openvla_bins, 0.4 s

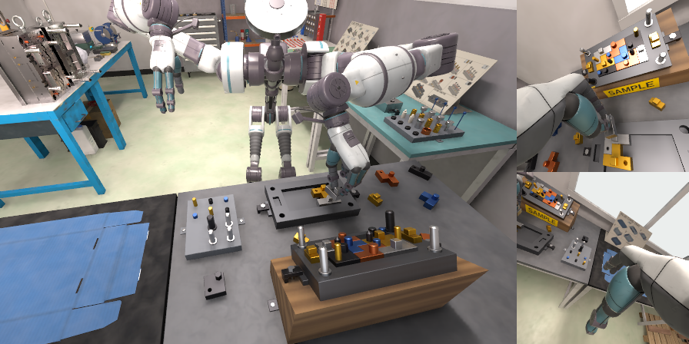R -267 -240 739, 1 77 64, 0 64 -77, 119, tips 21 -14 152, 30 130 154, 6 130 155. L 225 41 639, 1 77 63, -57 -52 64, 0, tips 21 -42 153, 24 -71 155, 8 -50 84. Base. Camera 573, -1 -77 -64

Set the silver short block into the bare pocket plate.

128 128 128 128 128 128 255 128 128 128 128 128 128 128 128 128 65 122 157 124 154 148 0 128 128 128 128 128 128 128 128 128 128 128 128
